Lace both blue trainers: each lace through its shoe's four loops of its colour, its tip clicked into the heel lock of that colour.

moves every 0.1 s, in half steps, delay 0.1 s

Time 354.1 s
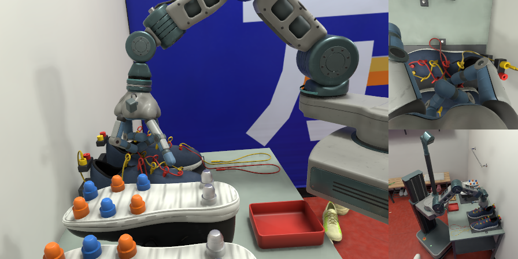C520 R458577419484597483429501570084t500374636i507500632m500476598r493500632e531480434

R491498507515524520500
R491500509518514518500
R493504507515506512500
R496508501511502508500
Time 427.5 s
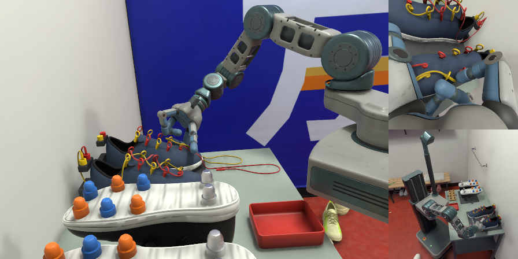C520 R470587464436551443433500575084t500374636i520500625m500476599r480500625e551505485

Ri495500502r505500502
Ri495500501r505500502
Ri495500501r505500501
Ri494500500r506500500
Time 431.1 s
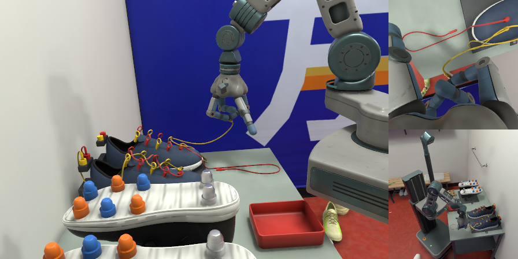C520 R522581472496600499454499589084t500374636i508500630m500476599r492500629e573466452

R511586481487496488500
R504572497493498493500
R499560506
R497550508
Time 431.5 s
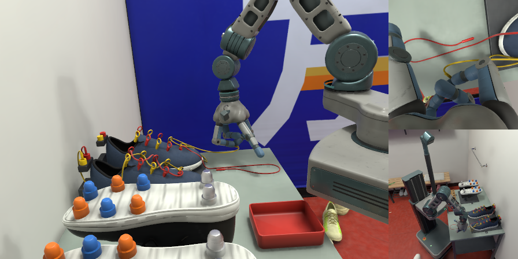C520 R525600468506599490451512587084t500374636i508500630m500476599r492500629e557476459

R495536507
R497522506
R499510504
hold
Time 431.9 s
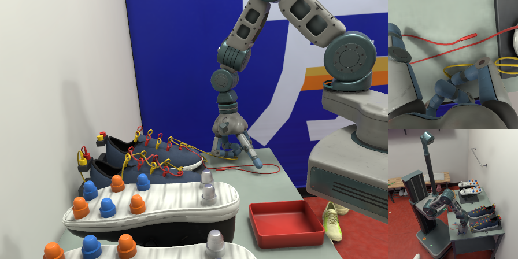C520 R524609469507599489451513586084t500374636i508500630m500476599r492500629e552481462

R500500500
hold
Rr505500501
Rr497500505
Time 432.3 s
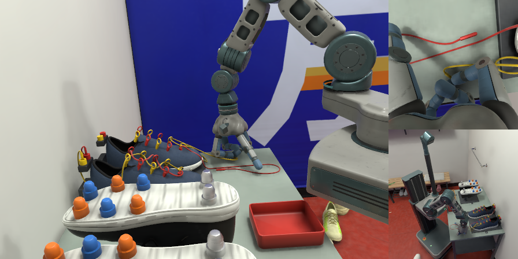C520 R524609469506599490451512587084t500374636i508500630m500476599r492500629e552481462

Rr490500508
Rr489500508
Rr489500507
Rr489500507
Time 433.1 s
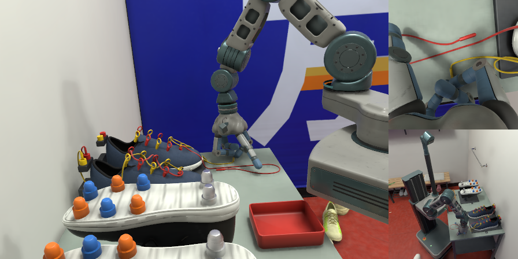C520 R524609469506599490451512586084t500374636i501500624m500476599r483500637e552481462

Rr489500506
Rr489500506
Rr489500506
Rr488500506
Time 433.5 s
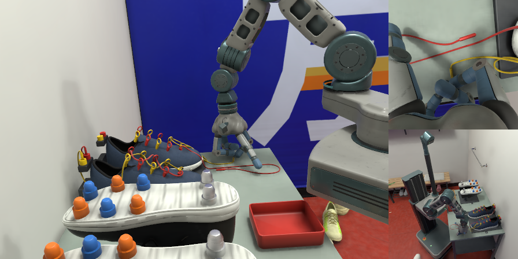C520 R524609469506599490451512586084t500374636i501500624m500476599r480500637e552481462

R504500501
R502492500500498500500r488500506
R499476496500488500500r488500505
R492460487498472500500r488500505
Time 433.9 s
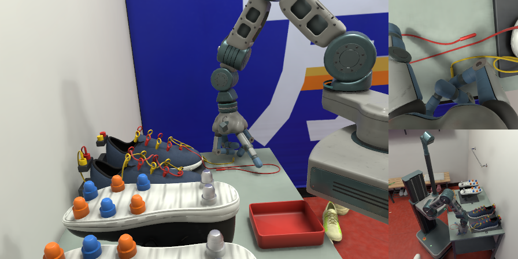C520 R524607469506599490450512586084t500374636i501500624m500476599r471500641e553480462

R483446474498452500500r488500504
R477440463500434500500r493500504
R472450456500422500500r495500503
R470466452500418498500r497500503
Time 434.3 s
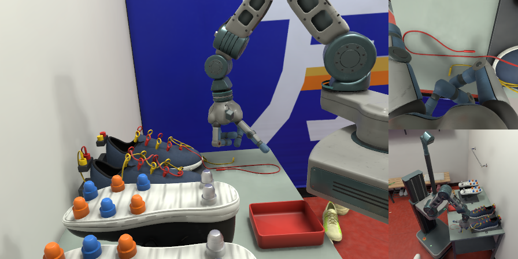C520 R520596463509599493421512560084t500374636i501500624m500476599r459500646e556475455

R468488453500420498500r497500503
R468504453500426500500r497500503
R475512462500444500500r496500503
R485510476500464500500r496500503
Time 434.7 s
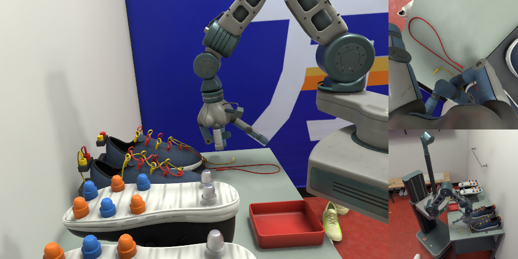C520 R514594453512599499401512508084t500374636i501500624m500476599r455500650e552473447

R493504489500482500500r496500503
Rr496500502
R500500500r495500502
Rr495500502
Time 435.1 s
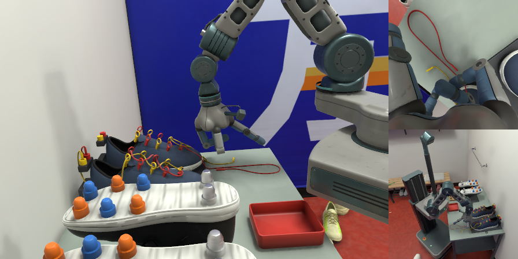C520 R512595451512599501401512496084t500374636i501500624m500476599r450500653e550474445

Rt500517514i512500501m500510510r513500492
Rt500558530i517500501m500535523r530500474
Rt500599526i515500502m500538523
Rt500600508i508500499m500530516
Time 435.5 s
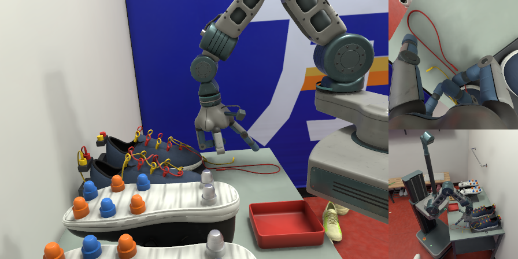C520 R512595451512599501401512496065t500410660i513500625m500494614r468500640e550474445

Rt500563495i502500498m500515506
Rt500527493i503500499m500506501r503500495
Rt500512496i503500500m500506501r502500496
Rt500509496
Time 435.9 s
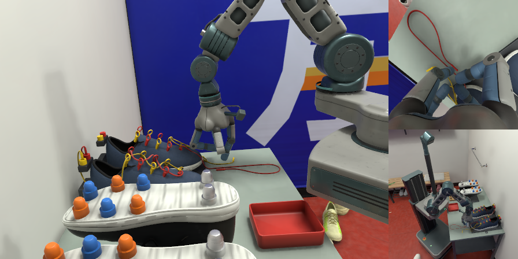C520 R512595451512599501401512496005t500492661i519500624m500516623r478500627e550474445

hold
Rt500492501m500495502
Rt500492501m500495502
Rt500491500m500495502
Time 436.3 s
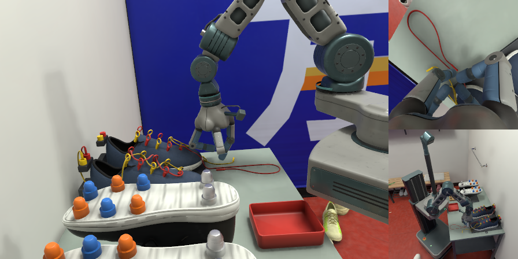C520 R512595451512599501401512496004t500495659i521500624m500518625r479500625e550474445

Rt500475508m500495502
Rt500473508m500495501
Rt500473507m500495501
Rt500472503m500494500
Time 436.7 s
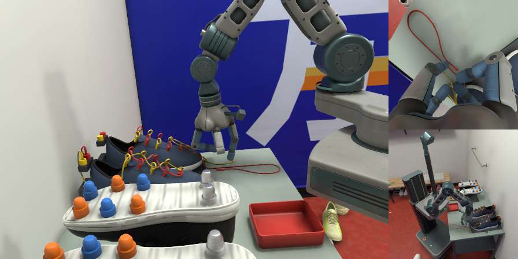C520 R512595451512599501401512496024t500468666i521500624m500512627r479500625e550474445

Rt500472501m500494499
Rt500472498m500493497
Rt500475496m500493496
Rt500477495m500493496
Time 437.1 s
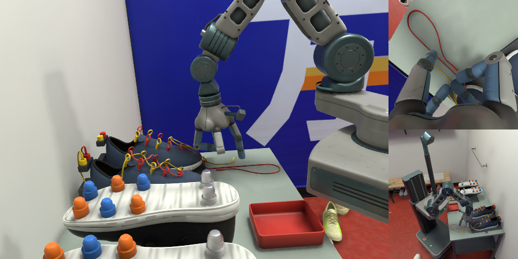C520 R512595451512599501401512496051t500434667i521500624m500505626r479500625e550474445

Rt500478493m500493496
Rt500483494m500493495
Rt500492496m500494500
Rt500490494m500494494
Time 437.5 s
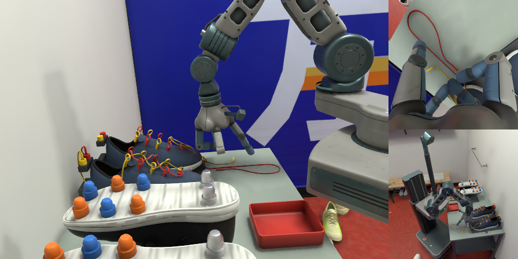C520 R512595451512599501401512496069t500408660i521500624m500496621r479500625e550474445

Rt500487493m500494493
Rt500481489m500494492
Rt500481488m500494494
Rt500485489m500494494
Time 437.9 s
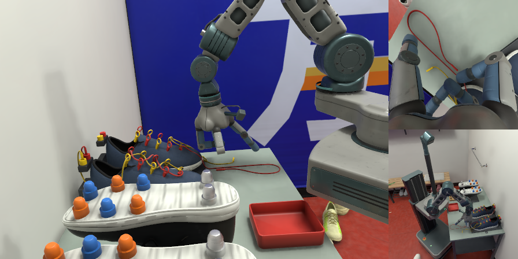C520 R512595451512599501401512496079t500392650i521500624m500489614r479500625e550474445

Rt500487489m500495494
Rt500490491m500495494
Rt500494494m500495494
Rm500495494
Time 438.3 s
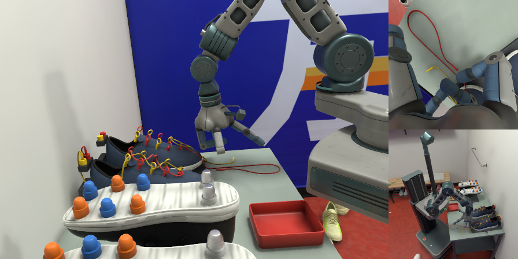C520 R512595451512599501401512496089t500375637i521500624m500483608r479500625e550474445

Rm500495494
Rm500496494
Rm500497495
R500502500
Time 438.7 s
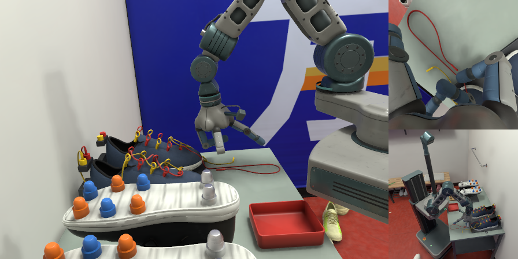C520 R512595451512599501401512496084t500375636i521500624m500478600r479500625e550474445

R504508499
R508516497
R515530496
R519542496
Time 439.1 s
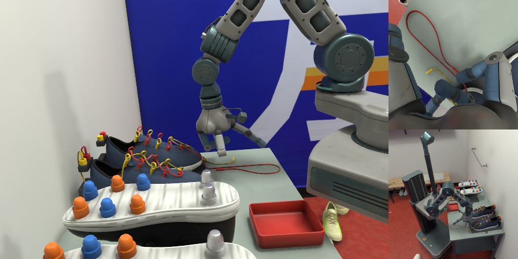C520 R514597451512599501401512496083t500375636i521500624m500477598r479500625e549475445

R517548496
R513548496e479530503
R506542497
R502532500
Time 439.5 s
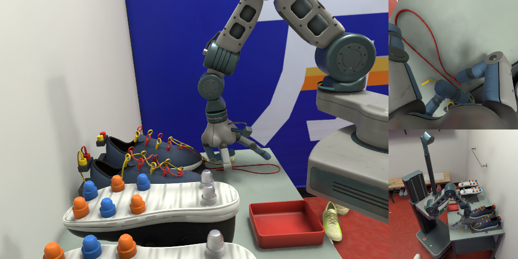C520 R517607450513599501401513496083t500375636i521500624m500477598r479500625e545479445

R500520500
R500510500
hold
hold
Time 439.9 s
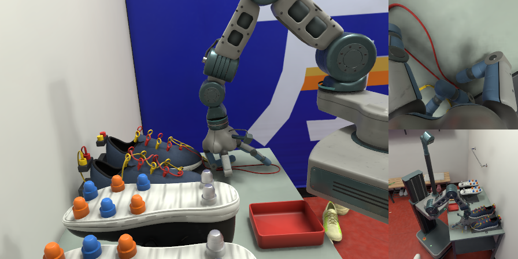C520 R517611450512599501401513496083t500375636i521500624m500477598r479500625e542483446

R500500500i495500502r505500502
hold
Ri495500502r505500502
Ri495500502r505500502
Ri495500502r505500502
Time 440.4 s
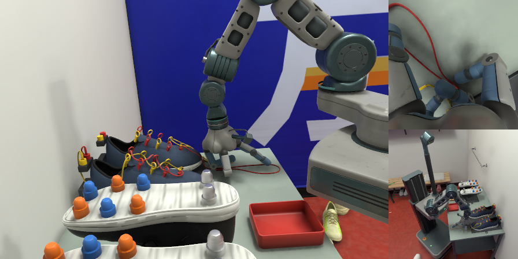C520 R517611450512599501401512496083t500375636i516500626m500477598r484500626e542483446

Ri495500501r505500501
Ri495500501r505500501
Ri495500501r506500500
Ri495500501r506500499
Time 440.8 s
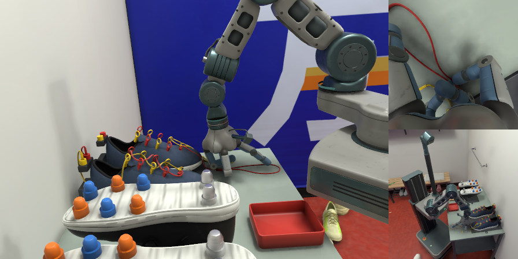C520 R517611450512599501401512496083t500375636i510500628m500477598r490500626e542483446

Ri495500501r506500498
Ri494500499r506500497
Rr507500497
Rr507500496
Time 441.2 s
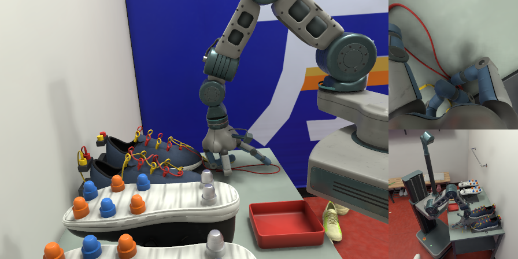C520 R517611450512599501401512496083t500375636i507500629m500477598r492500628e542482446

R500498500500498500500
R500486500500494502500
R496466497502488502500
R490446497503484504500
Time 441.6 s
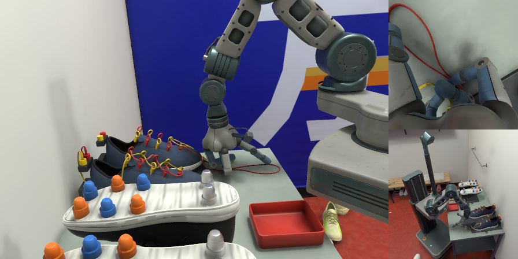C520 R517609450512599501401512494083t500375636i507500631m500477598r493500630e544481445

R477430493505480505500
R465420491505480507500
R451416490503480506500
R443420490503480504500
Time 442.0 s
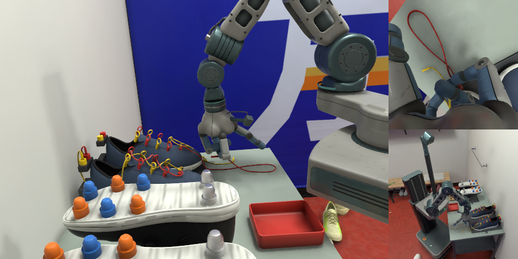C520 R512595449507600505402508481083t500375636i507500631m500477598r493500630e552473442

R428436493503480504500
R418454497503480506500
R413470501503480506500
R419482503503482506500
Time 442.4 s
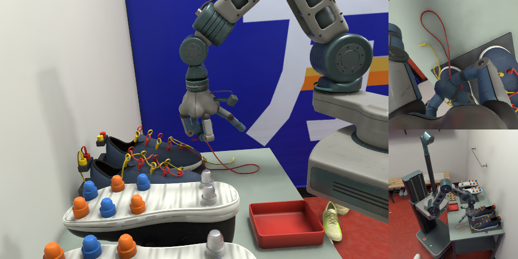C520 R498581447502600508406504467083t500375636i507500631m500476598r493500630e552471440

R440496510501486506500
R469510518501492504500
R496522528502496502500
R512528530500498502500
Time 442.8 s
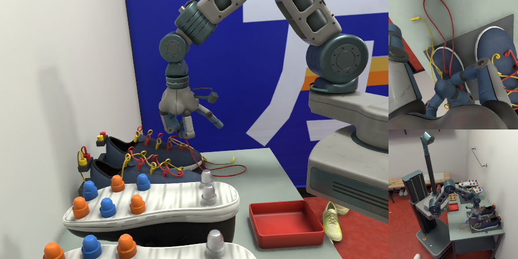C520 R485580449498600509410502457083t500375636i507500631m500476598r493500630e545474439

R518532533
R514528532
R507522523
R504514515
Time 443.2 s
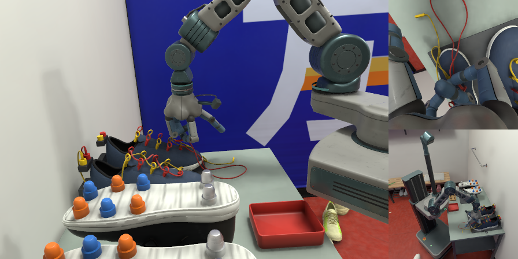C520 R487586456497600509410501456083t500375636i507500631m500476598r493500630e545476443

R501506506
hold
R500500500
hold
hold
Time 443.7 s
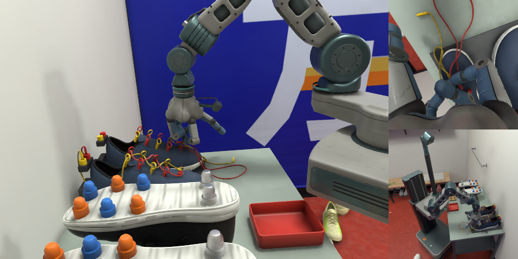C520 R488588458497600509410501456083t500375636i507500631m500477598r493500630e544477444

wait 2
R494500497502496498500i497500498r504500496
R486500496504492497500
R481500493507488495500
R477500493509488495500
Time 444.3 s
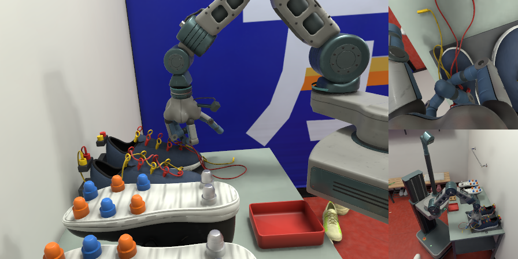C520 R486588457498599511412503453083t500375636i507500631m500477598r493500630e543477443

R481500491
R483500492502496500500i498500499r502500498
R487498494501490504500
R486496496501482510500
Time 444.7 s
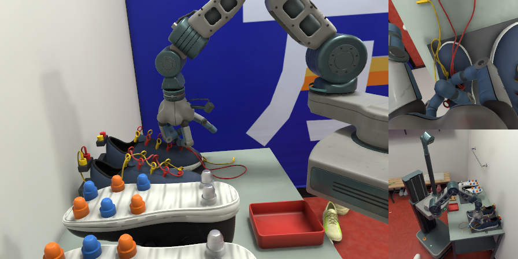C520 R482588456498599514415506448083t500375636i507500631m500476598r493500630e539479440

R488494496500468516500
R492496499499458522500
R492496501497458524500i499500499r502500498
R490498499495464522500
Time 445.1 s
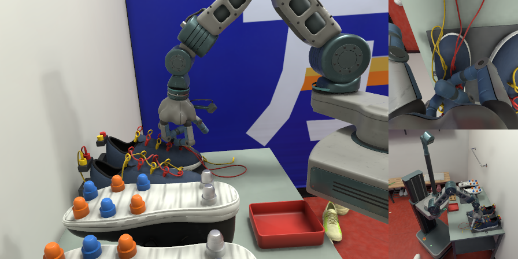C520 R479588455483598512430496429083t500375636i507500631m500476598r492500630e543477441

R489498494489478519500
R491500491486490514500
R495504495487498510500
R496508499489498509500e510510519
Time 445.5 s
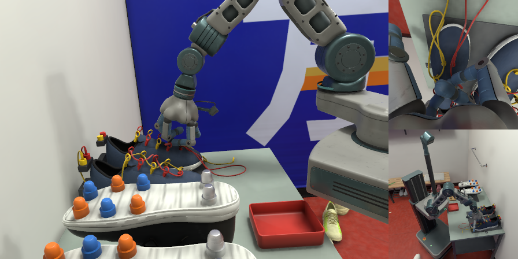C520 R477587454470595501442483420083t500375636i507500631m500477598r492500630e549476446

R498510500493498505500e506510513
R500508502496498503500
R498504500
hold
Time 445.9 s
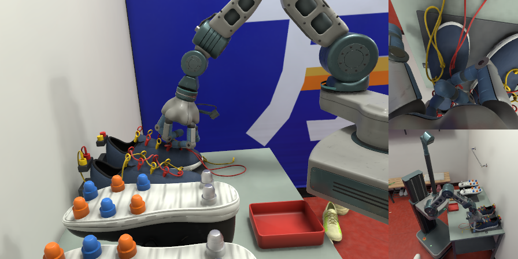C520 R476589454466594496444477420083t500375636i508500631m500476598r493500630e550478449

hold
Ri504500503r501500500
Ri502500500r501500500
Ri504500503r499500500
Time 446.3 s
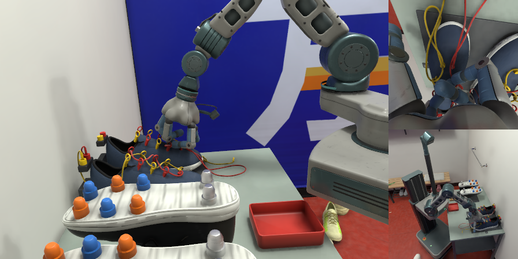C520 R476589454466594496444476420083t500375636i509500632m500476598r493500630e550478449

Ri504500503r499500500
Ri504500503
Ri504500503
Ri504500503r500500501
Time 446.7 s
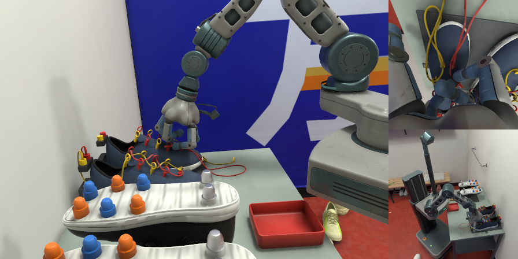C520 R476589454466594496444477420083t500375636i513500635m500476598r493500629e550478449

Ri504500503
Ri504500503
Ri504500503
Ri504500503
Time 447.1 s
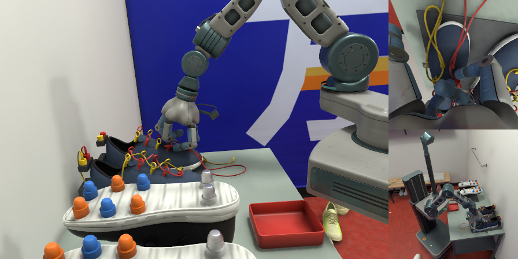C520 R476589454466594496444477420083t500375636i518500638m500476598r493500630e550478449

Ri504500503
Ri504500503
Ri505500503
Ri512500506
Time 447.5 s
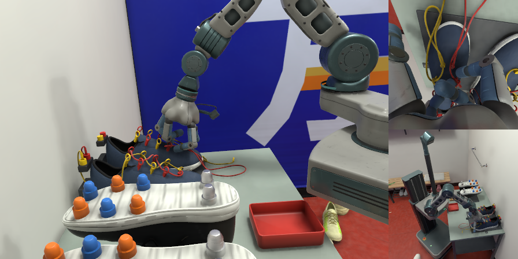C520 R476589454466594496444477420083t500375636i520500640m500476598r493500630e550478449

R498502502
R497500504i512500505
R499498504i512500505
R501492504i513500505
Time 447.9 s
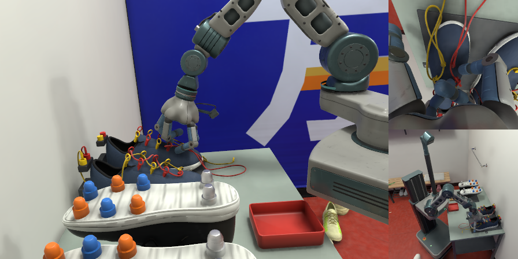C520 R476588454466594496444477421083t500375636i529500644m500476598r493500630e550478449

R506480503504502503500i513500504
R512470498511506509500i513500503
R518466486522512519500i511500503
R521466477533516528500i505500503
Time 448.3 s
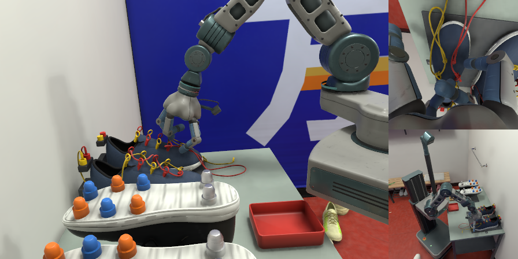C520 R477584454462592502442478421083t500375636i545500649m500476598r493500630e553475447

R522470471544518536500
R520476468551520539500i501500503
R511484465551518541500i502500502e463532382
R503490464545514538500i502500502e454556377
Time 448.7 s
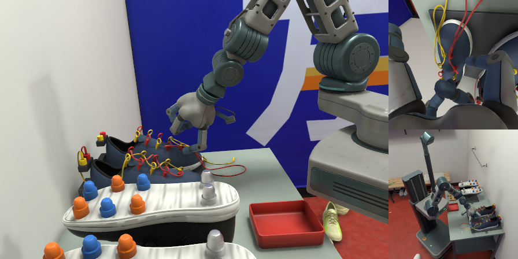C520 R481578449442574535437487424083t500375636i549500652m500476598r493500630e559470432

R500496472535510529500i503500502
R498500482524508517500i503500502
Ri504500502
R500500498i504500502
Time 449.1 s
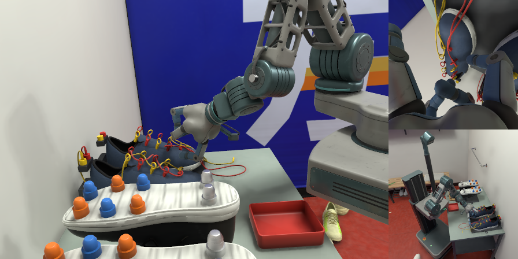C520 R481576445434553553434492425083t500375636i552500655m500476598r493500630e551481412

Ri504500502
Ri504500502
Rt500528520i477500485m500517515r487500495
Rt500571532i466500472m500543527
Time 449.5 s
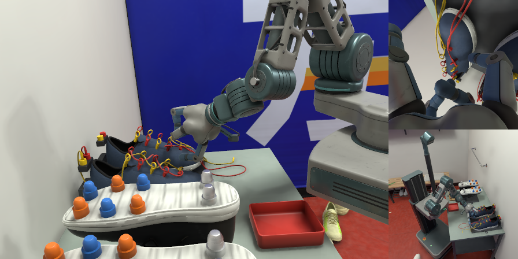C520 R481576445434553553434492426083t500375637i557500657m500477599r493500630e551481411

Rt500609521
Rt500588505m500528513r495500497
Rt500551493m500511502r498500499
Rt500519494i497500495m500506500
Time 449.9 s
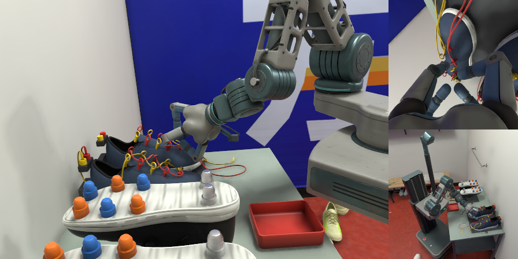C520 R481576445434553553434492426015t500483664i524500630m500517624r480500625e551482411

Rt500513495i497500495m500503500r499500500
Ri498500496
hold
Rt500492501m500495502
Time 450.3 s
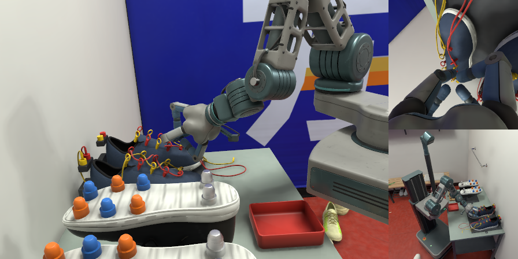C520 R481576445434553553434492426002t500500658i521500625m500520624r479500625e551482411

Rt500492501
Rt500492501m500495502
Rt500473509m500495502
Rt500473508m500495502
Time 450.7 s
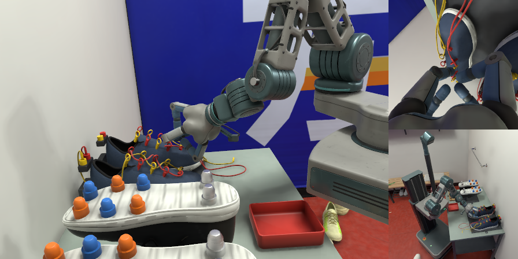C520 R481576445434553553434492426006t500491660i521500624m500516626r479500625e551482411

Rt500473506m500495501
Rt500472502m500494500
Rt500472501m500494499
Rt500472499m500493498
